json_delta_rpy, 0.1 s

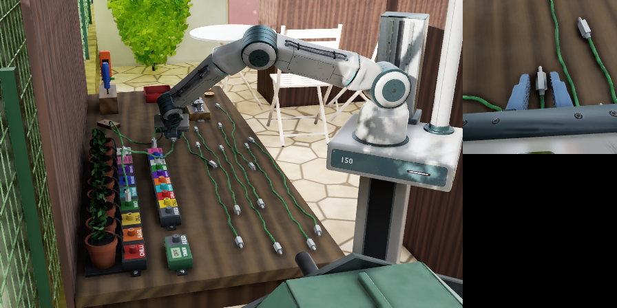R 122 -687 26, -61 -36 -71, -51 86 0, 29. Base. Camera 1598 256 699, -83 -40 -39, -44 90 0

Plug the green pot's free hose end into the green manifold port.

{"arm": {"position": {"x": -1.4, "y": -0.6, "z": -2.9}}}
